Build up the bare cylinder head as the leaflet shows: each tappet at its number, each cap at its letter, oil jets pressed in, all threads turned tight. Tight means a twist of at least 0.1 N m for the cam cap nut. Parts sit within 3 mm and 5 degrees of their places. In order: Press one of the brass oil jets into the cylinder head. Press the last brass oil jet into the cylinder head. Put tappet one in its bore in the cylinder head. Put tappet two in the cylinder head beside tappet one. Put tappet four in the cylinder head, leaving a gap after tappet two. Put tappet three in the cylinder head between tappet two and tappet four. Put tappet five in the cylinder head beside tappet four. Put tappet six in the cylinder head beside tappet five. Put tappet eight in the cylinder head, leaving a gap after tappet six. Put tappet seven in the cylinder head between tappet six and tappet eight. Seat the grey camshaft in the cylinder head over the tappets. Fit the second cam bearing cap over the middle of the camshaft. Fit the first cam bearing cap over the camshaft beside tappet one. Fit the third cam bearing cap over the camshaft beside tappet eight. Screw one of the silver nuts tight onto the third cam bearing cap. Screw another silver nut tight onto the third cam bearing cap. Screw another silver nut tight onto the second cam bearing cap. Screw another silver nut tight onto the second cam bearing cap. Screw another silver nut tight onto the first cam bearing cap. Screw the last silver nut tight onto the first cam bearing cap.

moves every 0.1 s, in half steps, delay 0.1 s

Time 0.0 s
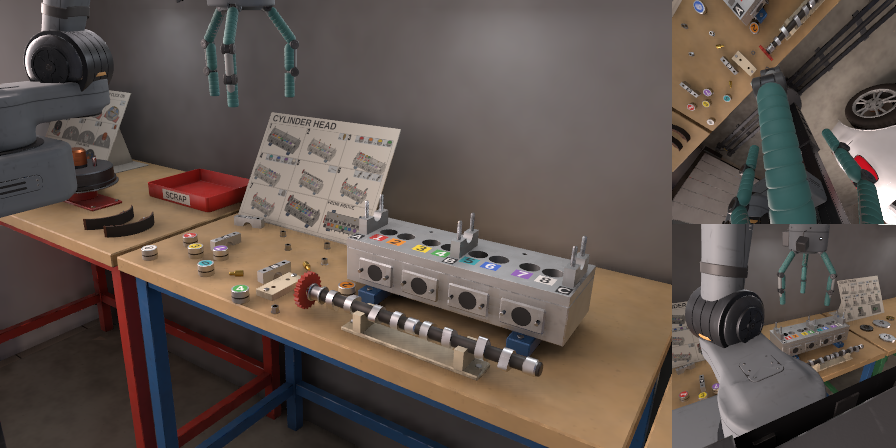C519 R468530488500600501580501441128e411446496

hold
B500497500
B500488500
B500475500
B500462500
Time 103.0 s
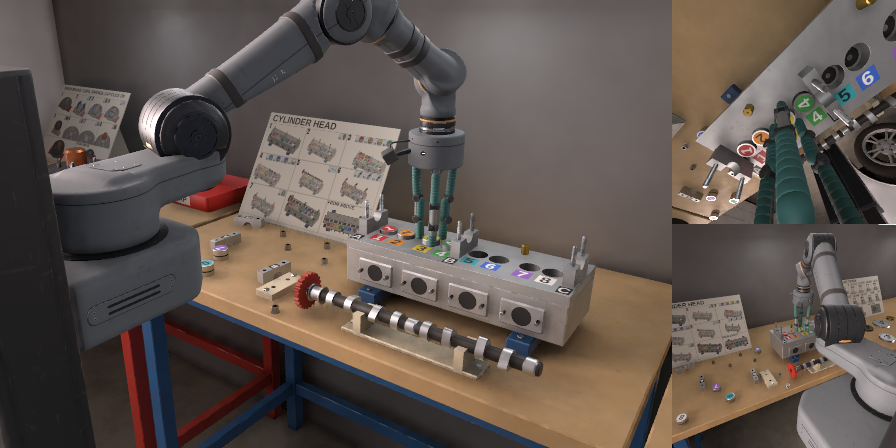C519 R548598517500600501581501441033e503497489

hold
hold
R500502500500500500510
R500500500499500502507
hold
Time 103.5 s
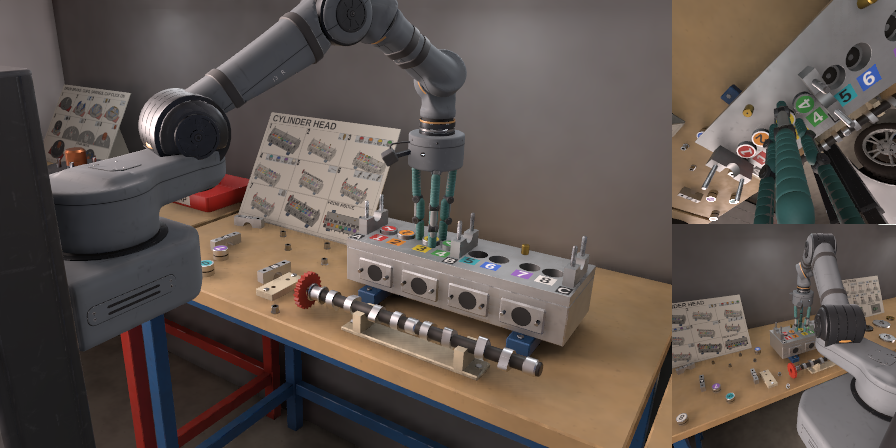C519 R548598517500600501581501441036e503498489

R500500500
hold
hold
R500492500
R500484500
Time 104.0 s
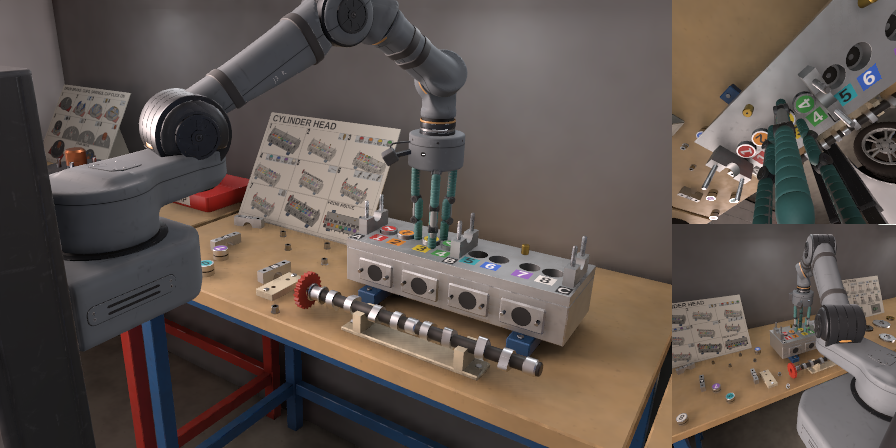C519 R548598517499600500581501441041e504498489

R487464502501502498500
R465438507500506500500
R441416513500510500514
R428410517500510500500
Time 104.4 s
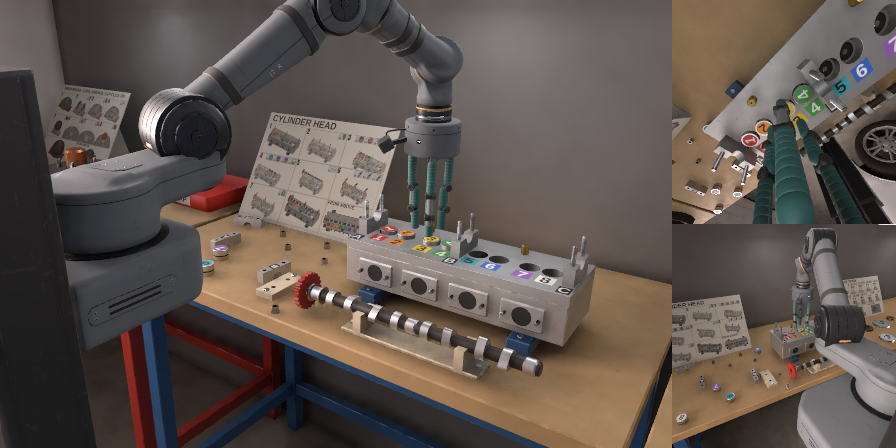C519 R545590518500600501580501440041e499492488

R414422521499512502500
R398442524497512503500
R389468526499512502500e410466510
R383492529499512502500
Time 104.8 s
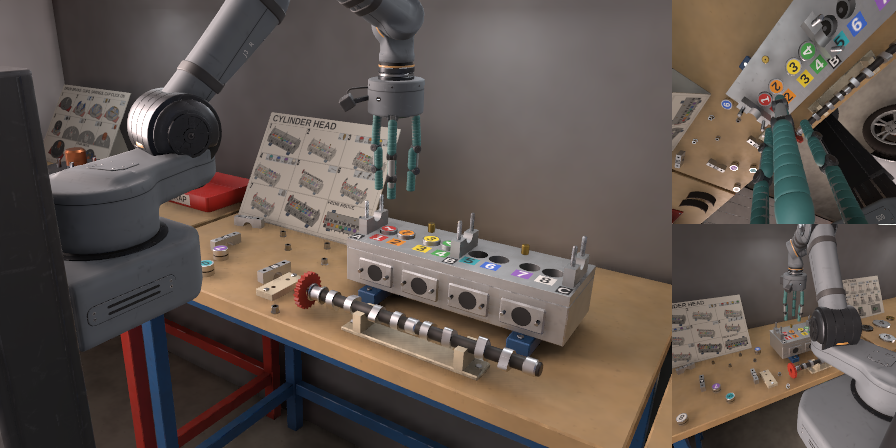C519 R527574522500600501574501433055e483480487

R379514528499512502500
R384532528497512500500
R390544527499512502500
R390550527499512502500
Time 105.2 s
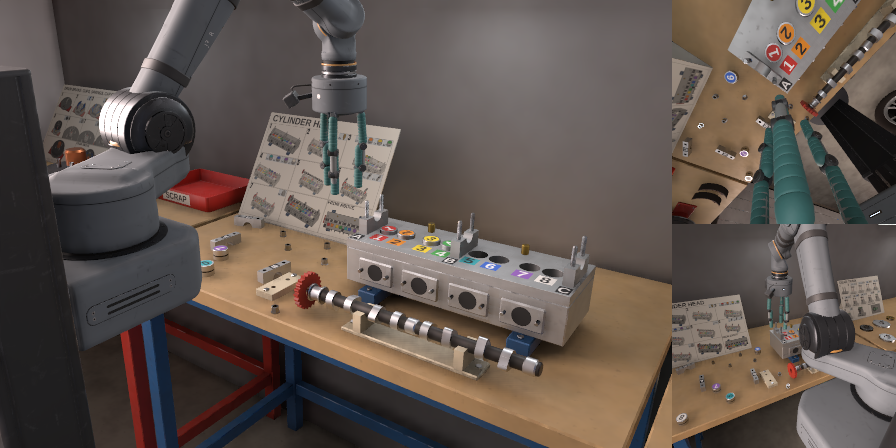C519 R502576528500600501568500427055e464475490

R393554524499512502500
R394556525500510500500
R397558525502510501500
R395560524502512501500
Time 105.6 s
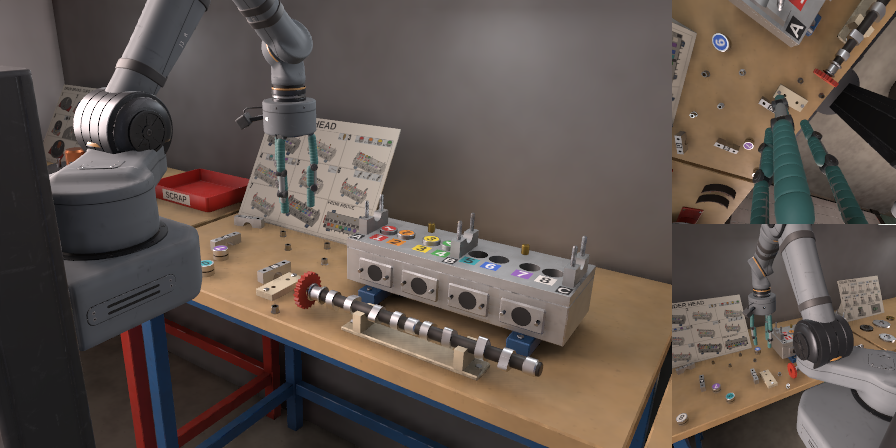C519 R478587533500600500561500421055e451476496

R394562525500512500500
R396560527500510500500
R397560525502510501500
R398560524502512501500
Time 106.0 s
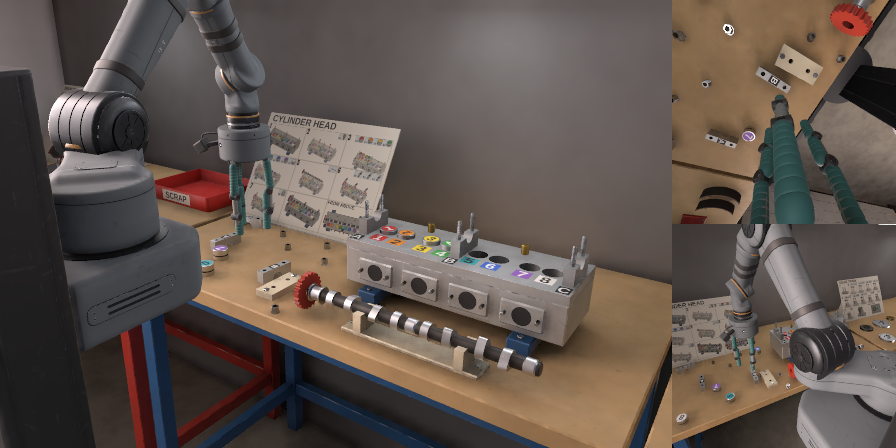C519 R455601538500600499554499416055e440482504

R415556519502510501500
R443548514
R472532508502502501500
R490514502
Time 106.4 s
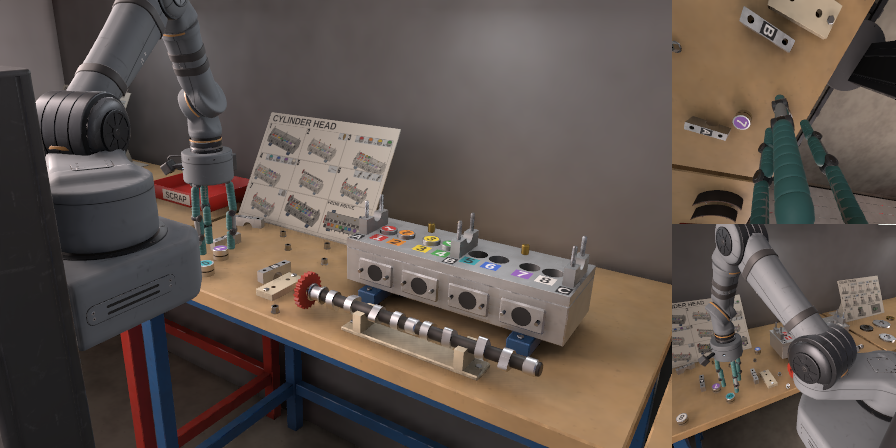C519 R437613542500600499548499412055e429490512

hold
hold
hold
R502514501
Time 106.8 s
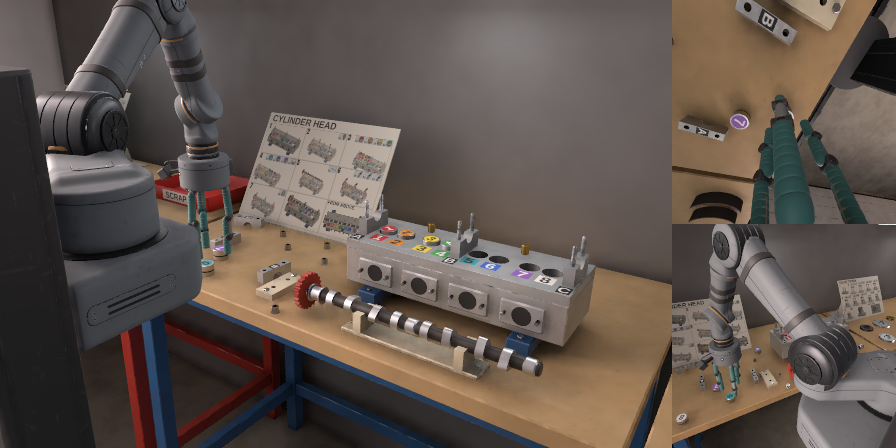C519 R436615542500600500548500412055e429491513

R500528500503498500500
R500534500
R500528500500498500476
R502516501
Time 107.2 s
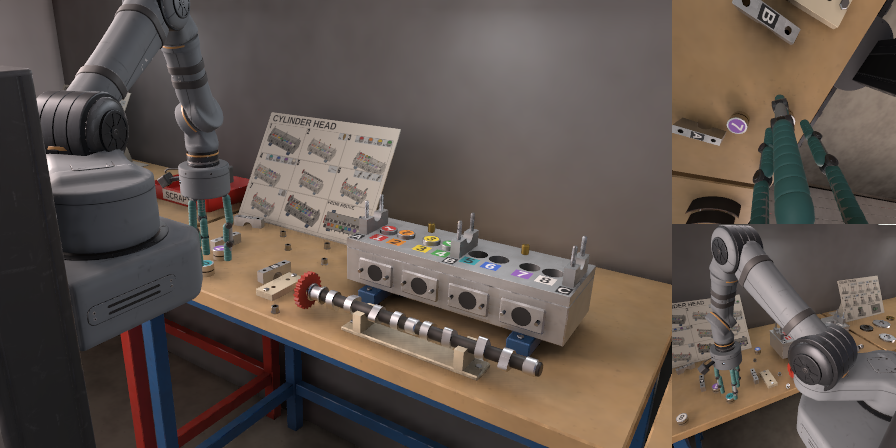C519 R436620542500600501549501413055e429494515

R500506500500502500500
hold
R498500499500502500500
R500500500500502500500
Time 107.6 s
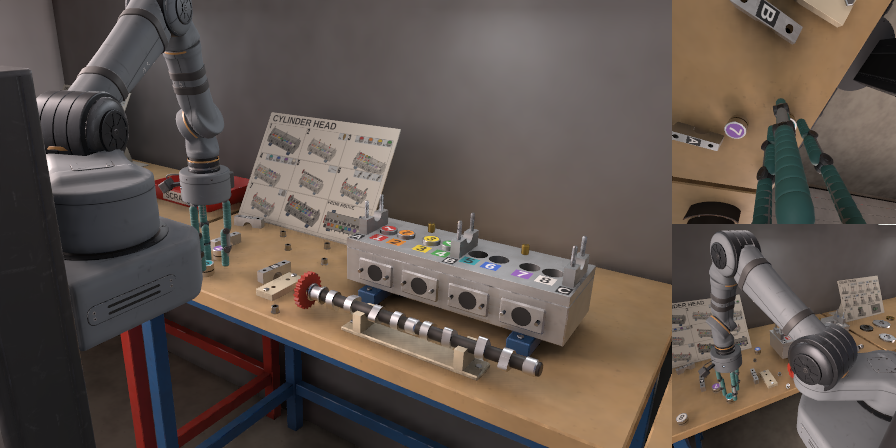C519 R436622542500600501548501412042e430496516

hold
hold
R500490500
R507478498
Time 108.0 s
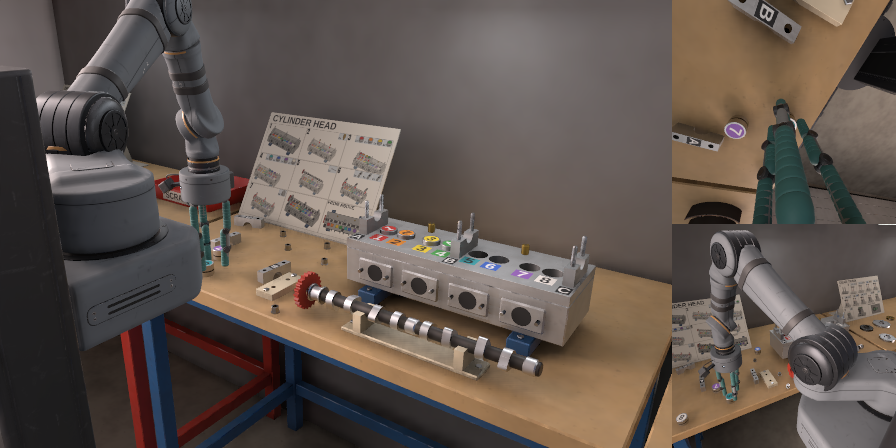C519 R436622542500600501547501412041e430496516

R537462487500504500500
R572452477500510500500
R598448468500512500500
R609450464500512500500
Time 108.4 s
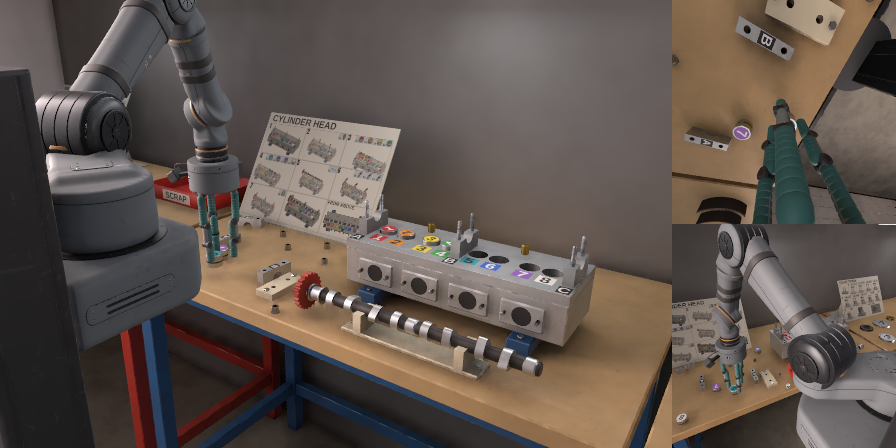C519 R444615540500600501544501410041e434490511

R611452463499512502500e565472455
R612452464497514500500
R615452464498514499500
R612452464498514499500
